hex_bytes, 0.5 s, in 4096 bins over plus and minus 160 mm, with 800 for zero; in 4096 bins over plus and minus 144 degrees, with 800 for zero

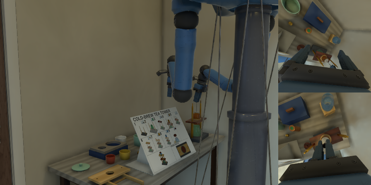R 408 254 1761, -20 96 21, 72 0 70, 13. L 210 175 1661, -1 87 48, 23 -47 85, 94. Base. Camera 531, 0 11 99, 100 0 0

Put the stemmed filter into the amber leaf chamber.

7D07F688B800800800F0880080080080080080000A800800800
